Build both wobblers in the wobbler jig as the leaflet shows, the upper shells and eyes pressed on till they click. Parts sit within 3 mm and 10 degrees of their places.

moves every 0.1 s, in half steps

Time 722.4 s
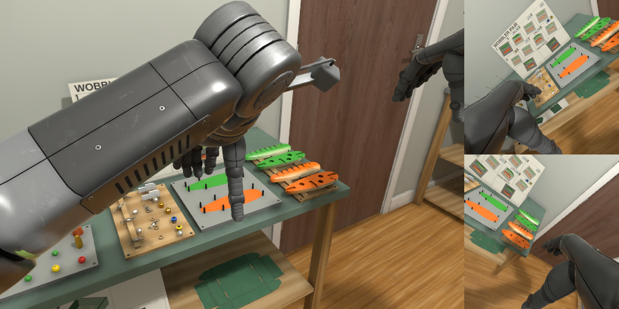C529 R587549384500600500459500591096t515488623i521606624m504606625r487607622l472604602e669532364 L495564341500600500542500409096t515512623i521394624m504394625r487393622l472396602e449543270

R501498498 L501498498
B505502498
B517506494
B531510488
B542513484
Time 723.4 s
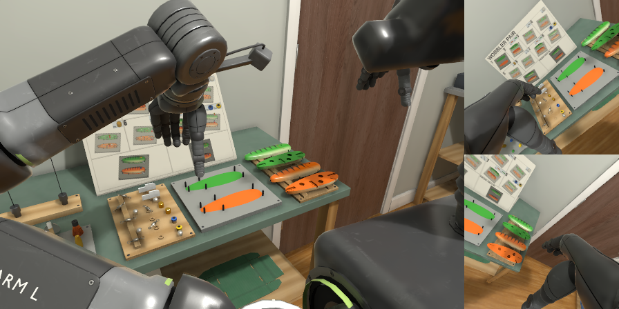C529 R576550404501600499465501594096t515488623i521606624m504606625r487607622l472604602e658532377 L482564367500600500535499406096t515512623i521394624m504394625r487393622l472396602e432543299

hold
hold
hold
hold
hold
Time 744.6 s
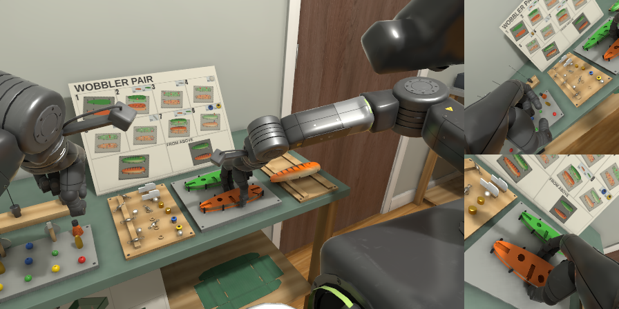C529 R502617412500600501453500588054t515512624i524581625m506582626r490542557l478541552e592555399 L440578349500600500535500406008t518470607i518437608m506456575r490460566l479461560e429565260

Rr500497504l501498506
Rr500498505l500499504
Rr500500504l500500503
Rr500500504l500500502
R503494499 L504500502
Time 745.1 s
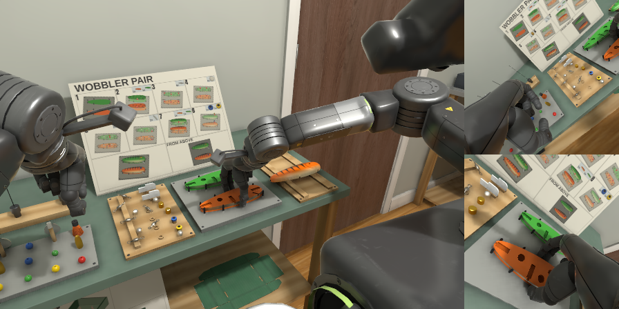C529 R502617412500600501453500588054t515512624i524581625m506582626r490540564l478540558e592555399 L440578349500600500535500406008t518470607i518437608m506456575r490460566l479461560e429565260

R504480500r500500502 L505510509
R511460501l501500501 L509522519500498500500
R530438501500502500500r500500501 L515540534500496500500
R554426503500504500500l500500501 L522556548500494500500
R579434506500504500500 L523566555500492500500
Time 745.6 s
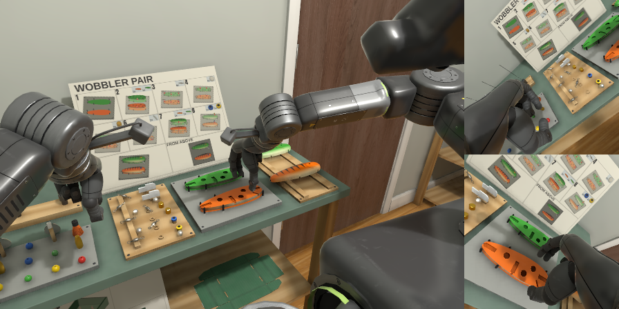C529 R509604412500600501454499589054t515512624i524581625m506582626r490540566l479540559e598549399 L443588358501600499538499407008t518470607i518437608m506456575r490460566l479461560e428565264

R598448508500504500500 L523572559502490501500e491494547
R607460508500504500500 L525574560502490501500
R609464507498504499500 L524572557502492501500
R611466508498504499500 L518578546500492500500
R610466509498506499500e602490479 L512574532502492501500
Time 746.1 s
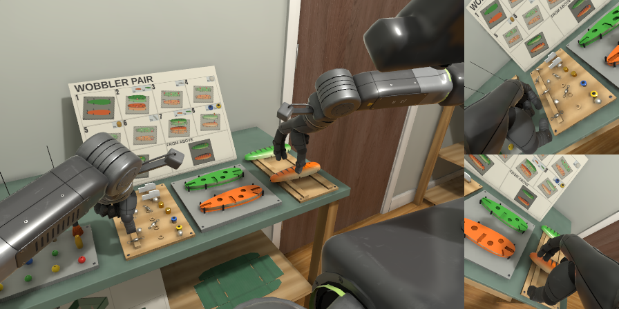C529 R537594414500600500458500591054t515512624i524581625m506582626r490540566l478540559e625545398 L448609372501600499545499411008t518470607i518436608m506456575r490460566l479461560e426566277

R609464507e601494472 L506558516502494501500
R609464507500504500500e605498465 L505538504502496501500
R609466507500504500500 L504516500
R609466509499506497500 L503502499
R609466509499506497500
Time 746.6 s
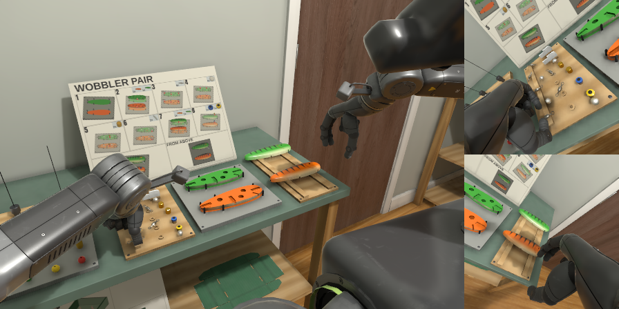C529 R565586417500600500462500593054t515512624i524581625m506582626r490540566l478540559e652545388 L449616373501600500547500412008t518470607i518436608m506456575r490460566l479461560e426568280

R609466509
R603468506500504500500
R596468507
R573476503498504499500
R551484504
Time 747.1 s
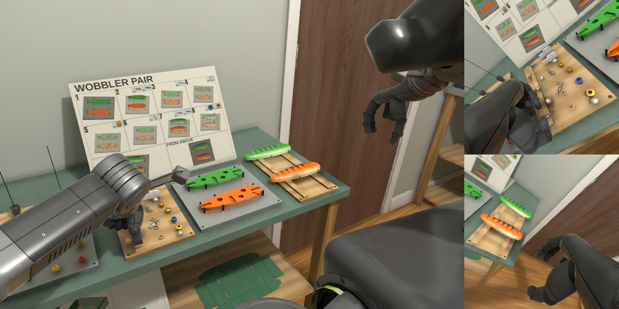C529 R587579418500600500465500594054t515512624i524581625m506582626r490540566l478540559e670552375 L449616373500600500547500412008t518470607i518436608m506456575r490460566l479461560e426568280

R526490501
hold
hold
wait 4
R499498497 L499498497
hold
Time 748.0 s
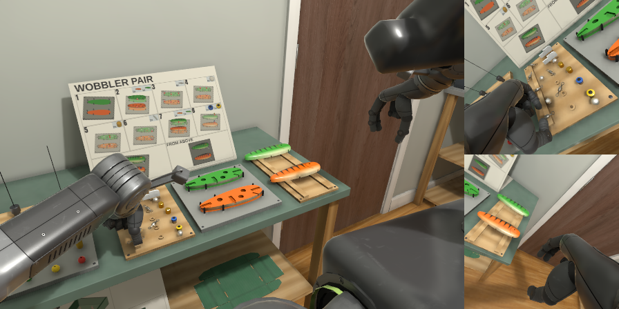C529 R591578419500600500465500594054t515512624i524581625m506582626r490540566l478540559e672552374 L449616373500600500547500412008t518470607i518436608m506456575r490460566l479461560e426568280

hold
hold
L500508500500504500500
L500520500500508500500
L500522500
L501518498
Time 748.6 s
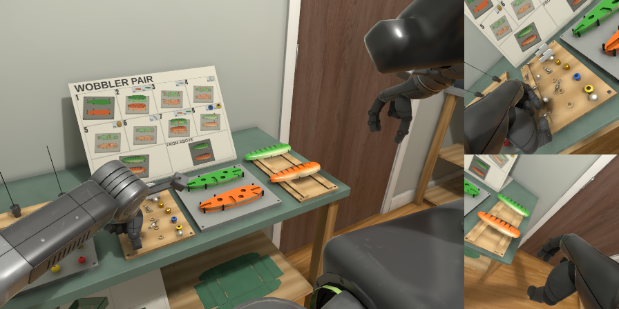C529 R590578419500600500465500594054t515512624i524581625m506582626r490540566l478540559e672552374 L448619374501600500544499410008t518470607i518436608m506456575r490460566l479461560e426569279

hold
hold
hold
Lt500495499i500505500
hold
Lt500495500
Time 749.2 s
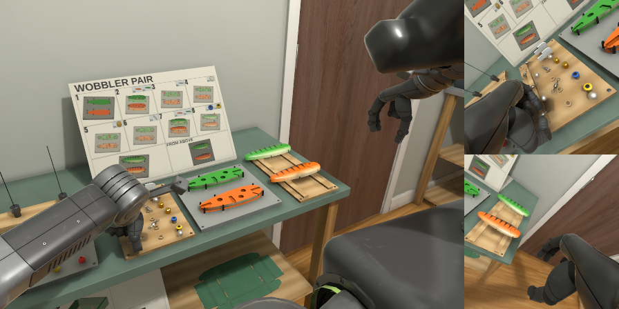C529 R590578419500600500465500594054t515512624i524581625m506582626r490540566l478540559e672552374 L448621374501600500544500410006t518468606i518438608m506456575r490460566l479461560e426569279

Li501505500
Li501505500
Lt500499500i501505500
Lt500498500i500505500
Lt500500499i499500500
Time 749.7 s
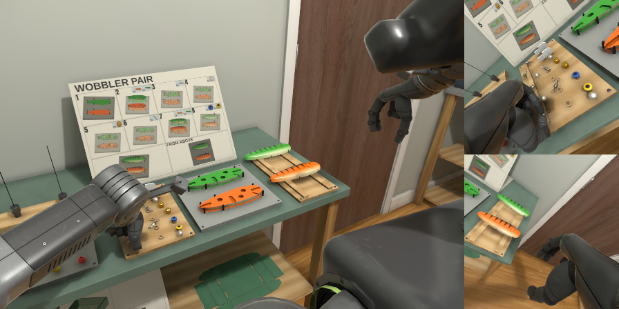C529 R590578419500600500465500594054t515512624i524581625m506582626r490540566l478540559e672552374 L448621374501600500544500410000t518464607i519445608m506456574r490460566l479461560e426569279

Lt500499498i500502498m500500499r500500499l500500499
Lt501497497i501503497m500500497r500500497l501500497
hold
Li501504499m500500497r500500497
Lm500500497r500500497l501500497
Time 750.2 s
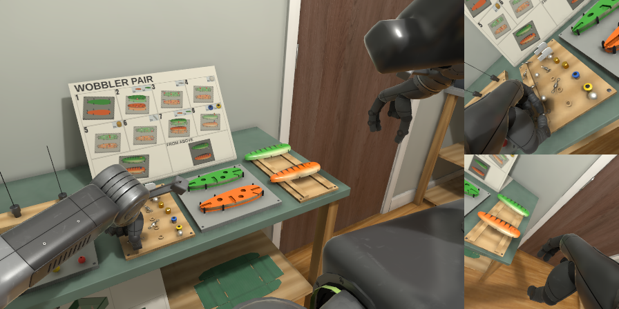C529 R590578419500600500465500594054t515512624i524581625m506582626r490540566l478540559e672552374 L448621374501600500544500410000t518464606i519446608m506456572r490460563l479461557e426569279

Lt500496499m500500497r500500497
Li500504498m500500497r500500497
Lm500500497r500499497l500500498
L501490498e500490500
L502478501m500500497l500499498
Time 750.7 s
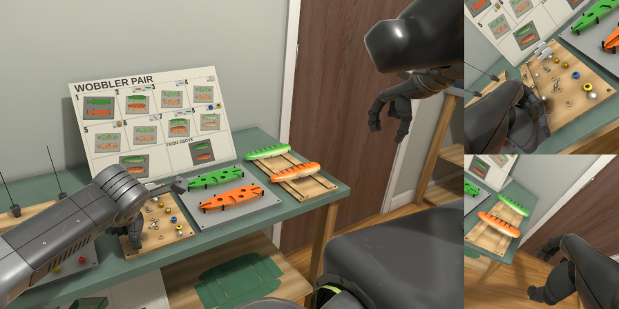C529 R590578419500600500465500594054t515512624i524581625m506582626r490540566l478540559e672552374 L448620373501600500544500410000t518464607i519446608m506456567r491460559l479461554e426569279

L510458511
L521450525m500499498r499499499l500499499
L541458550
L560472574499498502500
L570488586
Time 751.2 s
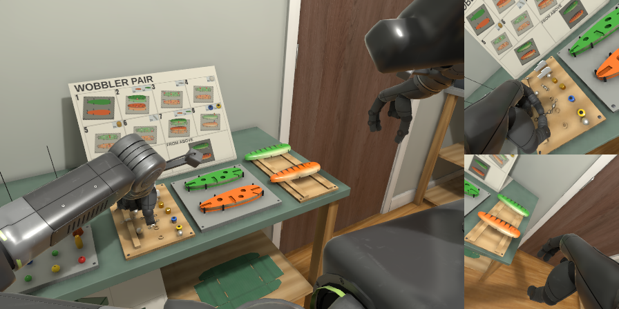C529 R590578418500600500465500594054t515512624i524581625m506582626r490540566l478540559e672552374 L454611381501600500544500410000t518464607i519446608m506455564r490459558l479460552e427565293

L574496587e529486617
L571498584e537488610
L570496586e545490607
R501498498 L570498586e553494604
L570498586503498499500e558496598
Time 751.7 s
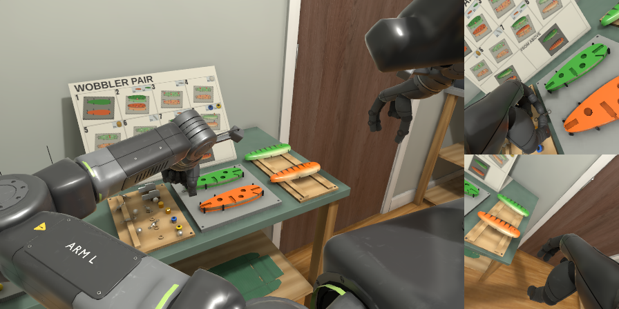C529 R590578419500600500465500594054t515512624i524581625m506582626r490540566l478540559e672552374 L475611407500600499545499411000t518464607i519446608m506455564r490459558l479460552e437562322

L571500584e563500591
L572498587e573500589
L570496586e578500583
L569498585502498501500e584502576
L566504581e587508569
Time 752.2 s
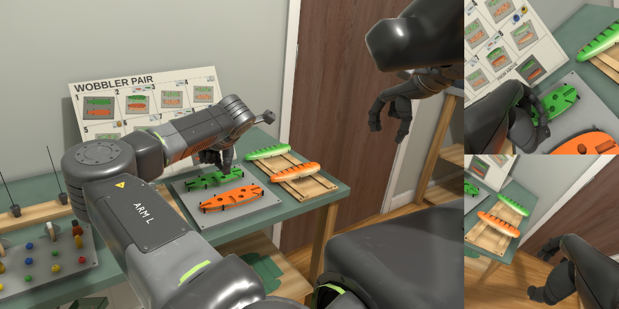C529 R591578419500600500465500594054t515512624i524581625m506582626r490540566l478540559e672552374 L494611430500600499546499411000t518464607i519446608m506455564r490459558l479460552e457562345

L559510572e585510559
L540518547
L519524524
L503518508
hold
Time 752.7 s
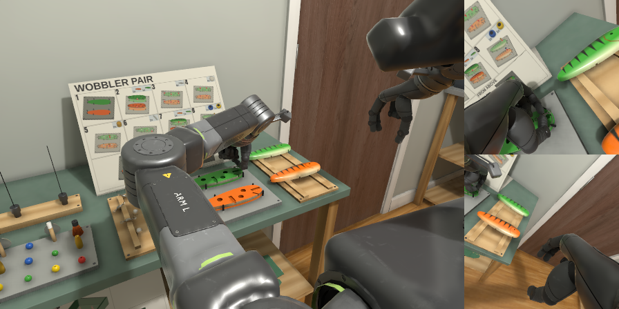C529 R591578419500600500465500594054t515512624i524581625m506582626r490540566l478540559e672552374 L503615442500600499547499412000t518464607i519446608m506455564r490459558l479460552e470565354

hold
hold
hold
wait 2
L496498498
hold
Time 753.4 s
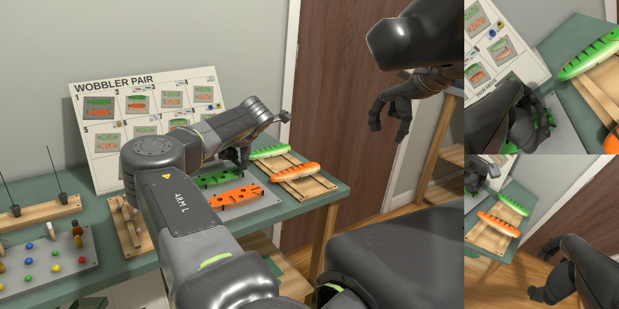C529 R591578419500600500465500594054t515512624i524581625m506582626r490540566l478540559e672552374 L503616442500600500547500412000t518464607i519446608m506455564r490459558l479460552e470565354

hold
hold
L500502496507498494500
L500508496514498489500
L499510497
L498506499504500495500
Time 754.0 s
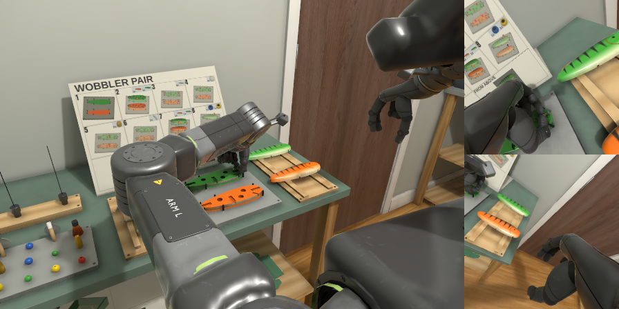C529 R591578419500600500465500594054t515512624i524581625m506582626r490540566l478540559e672552374 L503618442504600506547503412000t518464607i519446608m506455564r490459558l479460552e466567352

L501502498
hold
hold
hold
Lt500498499i501502498
Lt501500500i500501500
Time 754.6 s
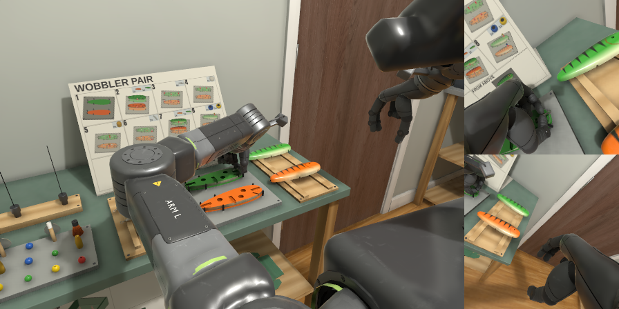C529 R591578419500600500465500594054t515512624i524581625m506582626r490540566l478540559e672552374 L503618442505600506547503412000t518464607i519446608m506455564r490459558l479460552e466568352

Lt500501500i500499500
Lt500502500i500498500
Lt500503500i500497500
Lt500504500i499493500m500501503r500500502l500500502
Lt500502500m500501506l501502503
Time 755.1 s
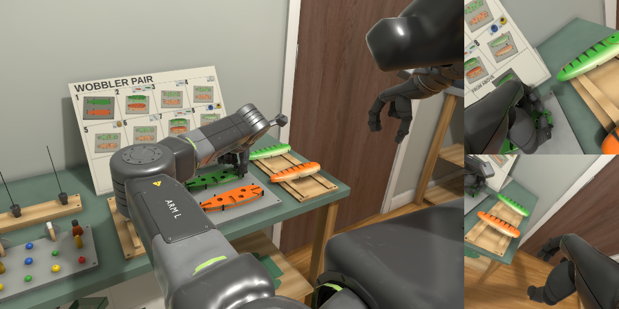C529 R591578419500600500465500594054t515512624i524581625m506582626r490540566l478540559e672552374 L503618442505600506547503412003t518467607i519443608m506455565r490459558l478460553e466568352

Lm500501507r500501506l500501505
Lm500500506
Lt500499500m500500502r500501504l500500503
Lm500500502r500500502
Lm500500502r500500502l501500502
hold
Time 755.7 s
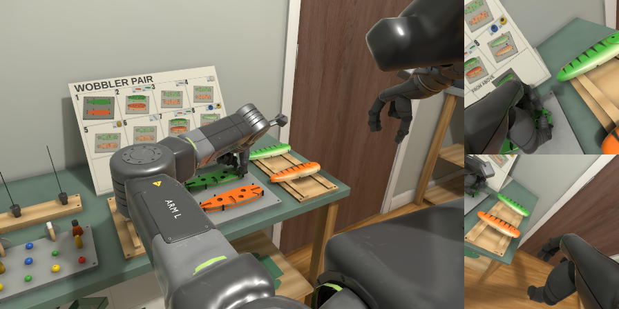C529 R591578419500600500465500594054t515512624i524581625m506582626r490540566l478540559e672552374 L503618442505600506547503412005t518467607i518438608m507457573r490460565l479461559e466568352

hold
L495480496t500503500i500498500
L487464490
L463460470499498502500
L439468447e442480460
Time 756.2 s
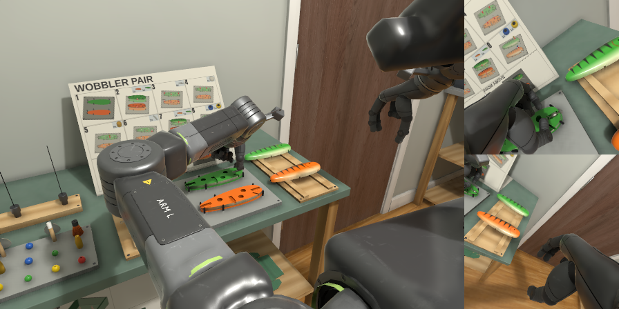C529 R591578419500600499465500594054t515512624i524581625m506582626r490540566l478540559e672552374 L498612438504600506548503412009t518470607i518437608m507456574r490460566l479461560e463565350

L421482432497500501500e427484444
L415492427497500501500e425494434
L413498426497500503500e429500430
L415498427e435500426
L415500427496500500500e440500421
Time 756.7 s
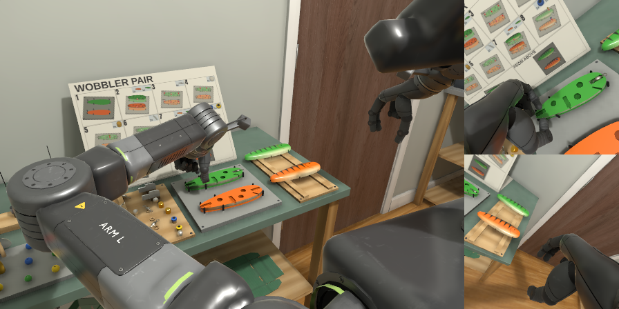C529 R591578419500600500465500594054t515512624i524581625m506582626r490540566l478540559e672552374 L476611420503600504548502412009t518470607i518436608m507456574r490460566l479461560e443563332

L414498429496498500500
L412500428497498503500
L413498426497500503500
L413500426
L415500427497500501500e469500411
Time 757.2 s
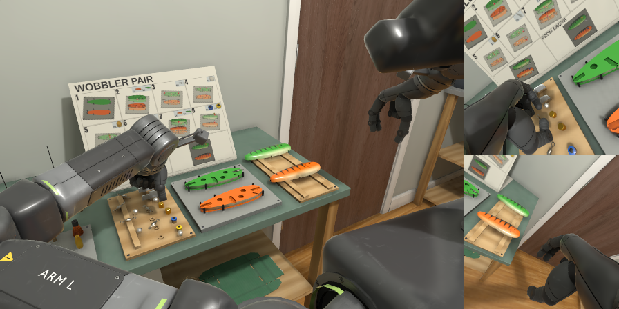C529 R590578419500600500465500594054t515512624i524581625m506582626r490540566l478540559e672552374 L453611401502600502549501413009t518470607i518436608m507456574r490460566l479461560e431565309

L419504432497500503500
L428508438
L451520458497498501500
L475524477
L491518491
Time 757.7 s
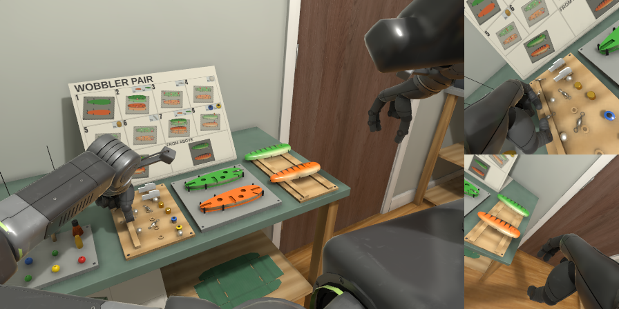C529 R590578419500600500465500594054t515512624i524581625m506582626r490540566l478540559e672552374 L440616389500600500549500413009t518470607i518436608m507456574r490460566l479461560e427567293

hold
hold
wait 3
L504498500
hold
hold
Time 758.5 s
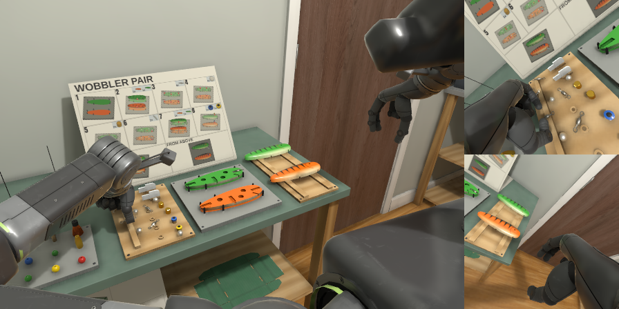C529 R590578419500600500465500594054t515512624i524581625m506582626r490540566l478540559e672552374 L440616390500600500549500413009t518470607i518436608m507456574r490460566l479461560e426567293

hold
L499508497500504500500
L498518499500506500500
L498522499
L501518498
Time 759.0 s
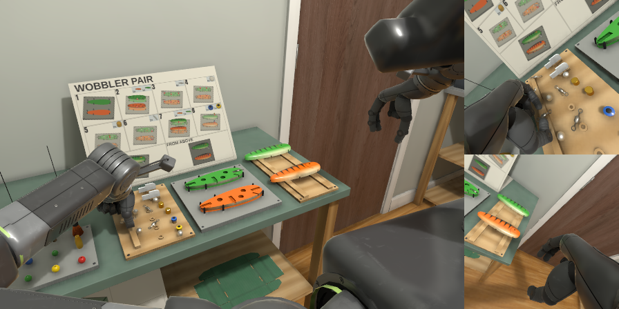C529 R590578419500600500465500594054t515512624i524581625m506582626r490540566l478540559e672552374 L440620390500600499547499412009t518470607i518436608m507456574r490460566l479461560e426568292

L501508498
hold
L501498498
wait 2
Lt499495500i500506500
hold
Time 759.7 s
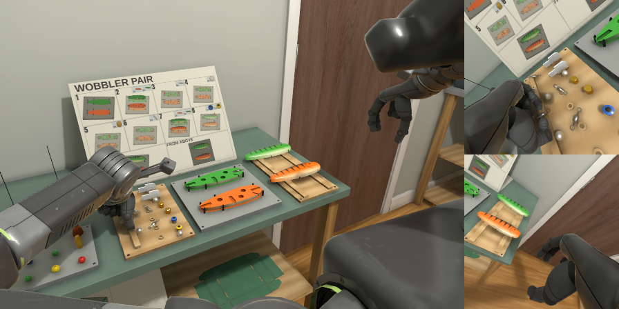C529 R590578419500600500465500594054t515512624i524581625m506582626r490540566l478540559e672552374 L440621390500600500547499412008t518469607i518437608m507456574r490460566l479461560e426569292

hold
Lt500498500i501506500
Li501506500
Lt501499500
Lt500497500i500504499
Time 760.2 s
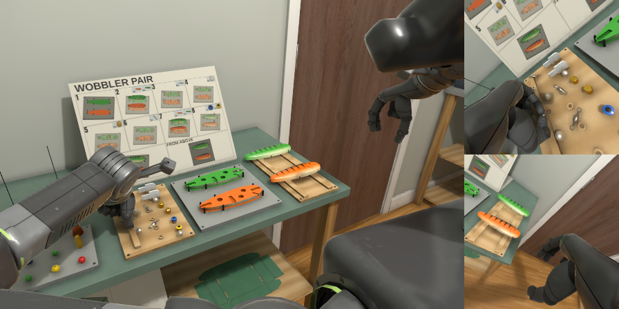C529 R590578419500600500465500594054t515512624i524581625m506582626r490540566l478540559e672552374 L440621390500600500547500412000t518465607i519446609m507456574r490460566l479461560e426569292

Lt500500499i500502498
Lt501498497i501504497m500500497r500500497l500500497
Lt501498497
Lt501496498i501505498m500500497r500500497l501500497
Lt500496499m500500497r500500497l501499498
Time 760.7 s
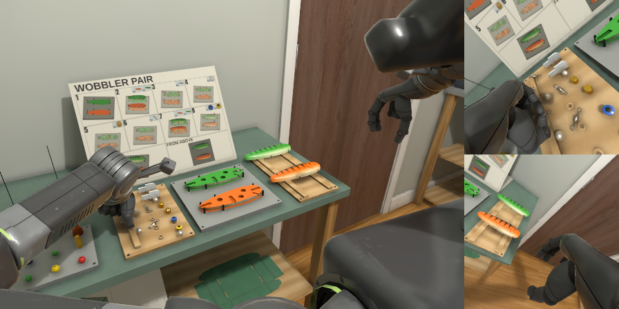C529 R590578419500600500465500594054t515512624i524581625m506582626r490540566l478540559e672552374 L440621390500600500547499412000t518465606i519447608m507456571r490460563l479461557e426569292

Lm500500497l501499498
Lm500500497r500500497l500500498
Lt500495498m500500497r500500497l500500498
hold
L501490498m500500497r500499498l500499498
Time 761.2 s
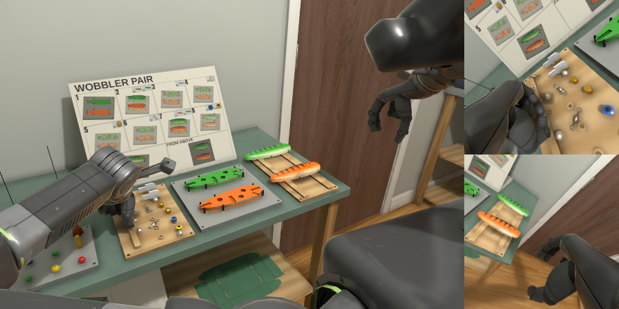C529 R590578419500600500465500594054t515512624i524581625m506582626r490540566l478540559e672552374 L440621389500600499547499412000t518465606i519448609m507456567r490460559l479460554e426569292

L501480498
L508466502
L520458505t500496498m500499499r500498499
L550462512e505482531
Re501494498 L577472520e509480548
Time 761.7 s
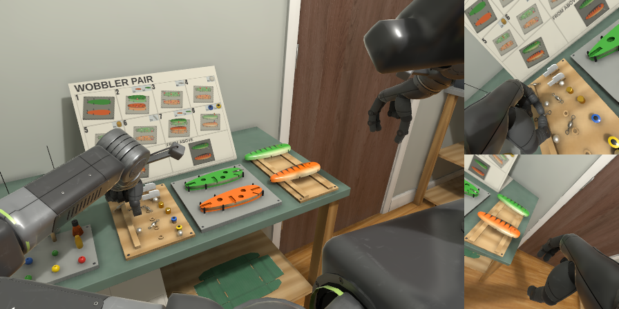C529 R590578419500600500465500594054t515512624i524581625m506582626r490540566l478540559e672552374 L447613391500600500547500412000t518465606i519447609m507455564r490458557l478459552e427566295

L592484525
L598492526501500498500
L599498524
L596500525
L591504522e531492572
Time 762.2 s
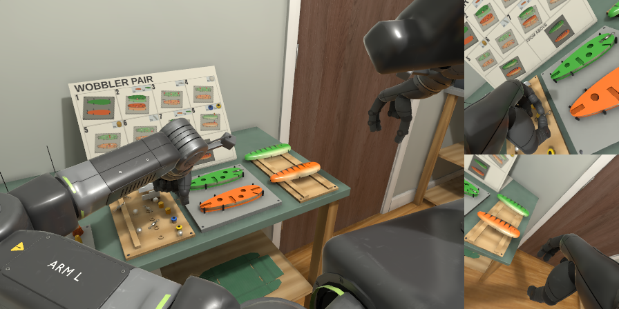C529 R590578419500600500465500594054t515512624i524581625m506582626r490540566l478540559e672552373 L472612399501600500547499412000t518465606i519447609m507455564r490458557l478459552e432564313

L581508520501498498500e530494563
L553514514
L526520506
L509514500
hold
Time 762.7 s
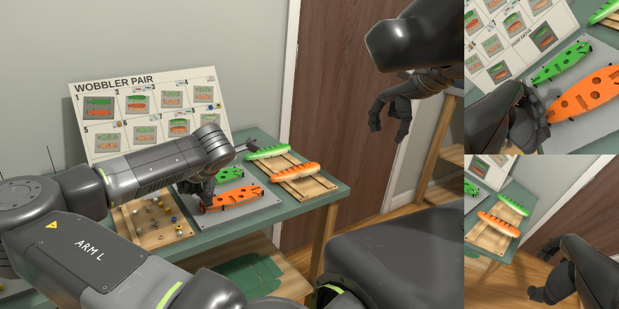C529 R590578419500600500465500594054t515512624i524581625m506582626r490540566l478540559e672551373 L482616401502600500548499412000t518465606i519447609m507455564r490458557l478459552e437565322

hold
L499498497
hold
hold
hold
L497500497
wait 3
L500502500503496493500
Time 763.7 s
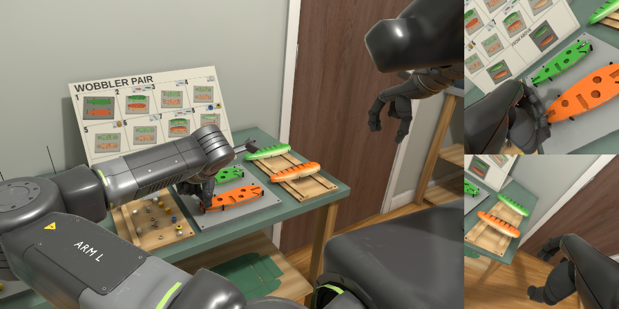C529 R591578419500600500465500594054t515512624i524581625m506582626r490540566l478540559e672551373 L482616401502600500548499412000t518465606i519447609m507455564r490458557l478459552e437565322

L499508502508494488500
L497510501507496490500
L499506497
L499502497
hold
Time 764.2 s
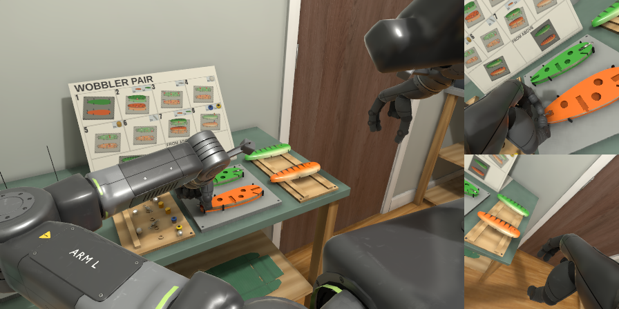C529 R591578419500600500465500594054t515512624i524581625m506582626r490540566l478540559e672551373 L482618402508600504550500414000t518465606i519448609m507455564r490458557l478459552e435567320

hold
Lt500498499i500502499
Lt500499500i500501500
Lt500501500i500499500
Lt500502500i500498500
Lt500503500i500497500
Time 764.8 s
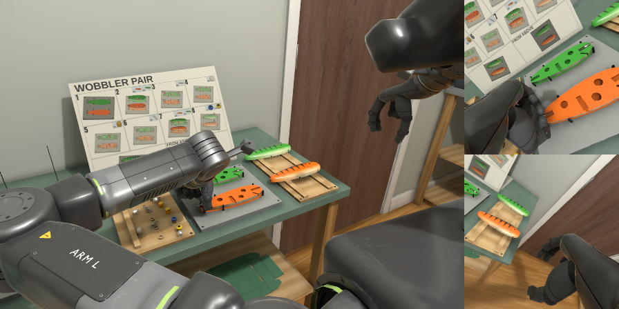C529 R591578419500600500465500594054t515512624i524581625m506582626r490540566l478540559e672551373 L482618402508600504550500414000t518466607i519447609m507455564r490458557l478459552e435567320

Lt500504500i500496500
Li499491500m500501504r500502502l500500502
Lt500501500i499491500m500500506r500502504l500500503
Lt500498500i499494500m500500506r500503504l500501503
Li500499500m500500506r500501505
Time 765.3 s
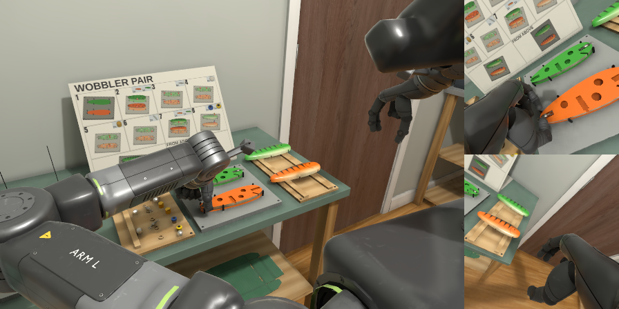C529 R591578419500600500465500594054t515512624i524581625m506582626r490540566l478540559e672551373 L482618402508600504550500414008t518469606i518437608m507456570r490460561l478460555e435567320

Lt500499499i500503499r500500505l501501504
Lt500497498i500506498m500501500r500499501l501500502
Lt500499500i500501500m499500502r500500502l501501503
Lt500500501l500500502
Lr500500502
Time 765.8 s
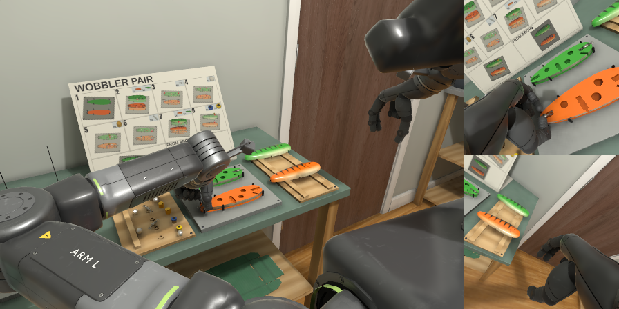C529 R591578419500600500465500594054t515512624i524581625m506582626r490540566l478540559e672551373 L482618402508600504550500414003t518466606i518440607m506457573r490460565l479461558e435567320

L501494498t500503500i499497500l500500501
L501480498498500504500t500503500
L496462500497500507500
L469448505492500512500i500499500
L440446514489500519500e506460505
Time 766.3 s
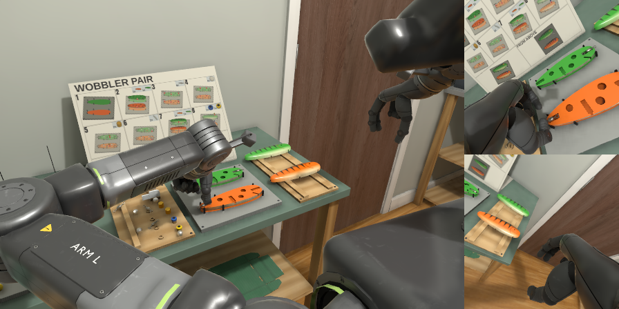C529 R591578419500600500465500594054t515512624i524581625m506582626r490540566l478540559e672551373 L479612402503600501550500414008t518470606i518437608m506456575r490460566l479461560e436564321

L414462519486500525500
L401484523483500527500
L394496524483502527500
L392500523485502528500
L392502523487500527500e507494510
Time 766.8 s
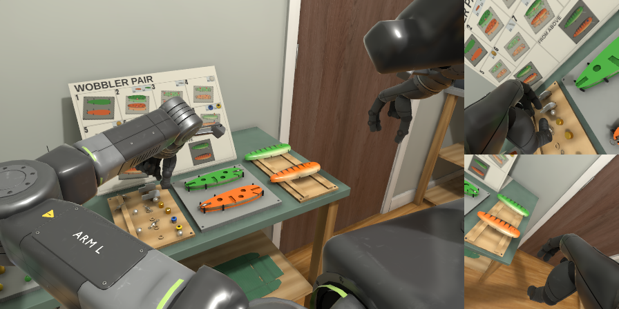C529 R591578419500600500465500594054t515512624i524581625m506582626r490540566l478540559e672552373 L456607407482598488550499413009t518470606i518437608m506456575r490460566l479461560e437559322

L394504524487500527500e510494516
L403518523487502527500e511504518
L419534518486502525500e512514521
L451542510492502518500e510518520
L483538503497500512500
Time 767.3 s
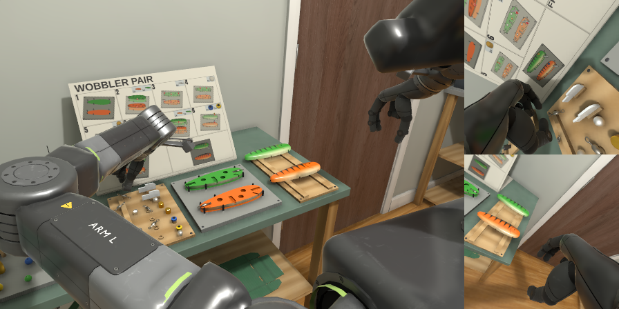C529 R590578419500600500465500594054t515512624i524581625m506582626r490540566l478540559e672551373 L430613413460588476549499413009t518470606i518437608m506456575r490460566l479461560e440560327

L498524499499500506500
hold
hold
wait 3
L503498499
hold
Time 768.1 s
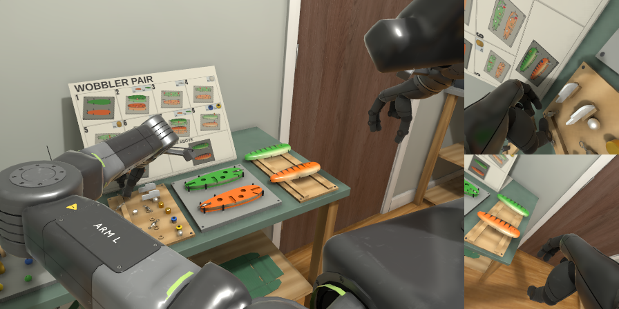C529 R591578419500600500465500594054t515512624i524581625m506582626r490540566l478540559e672551373 L429616413458587476549500413009t518470606i518437608m506456575r490460566l479461560e440562328

hold
hold
L499508497500498500500
L500520496500496500500
L500522496
